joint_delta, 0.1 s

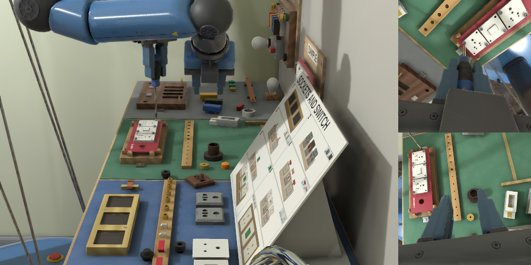R joints 14 14 82 42 -104 84, 510 -175 180, 0 67 -75, 100 0 -1, 37. L joints -29 0 105 0 -105 -23, 387 44 155, 0 0 -100, -79 -61 0, 22. Torso joints 720. Base. Camera 487 -1382 510, 0 94 -34, 100 0 1

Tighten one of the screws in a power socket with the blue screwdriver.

L504498502504503787478 B500500500
